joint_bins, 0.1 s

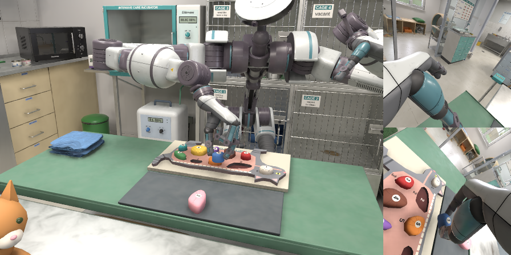R joints 135 60 -100 121 76 -47 -5, 710 -159 88, 31 -13 -94, 40 92 0, 16, tips 22 33 153, 23 83 154, 9 55 79. L joints 95 62 -29 143 46 -103 121, 650 252 311, 61 -43 -66, -61 -79 -5, 119, tips 21 13 152, 30 -130 154, 6 -130 154. Torso joints 272. Camera 1588 -154 473, -94 -9 -33, -10 99 0

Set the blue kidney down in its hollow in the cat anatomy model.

128 134 129 137 114 117 151 1 128 128 128 128 128 128 128 128 128 128 128 128 128 128 128 128 255 128 128 128 128 128 128 128 128 128 128
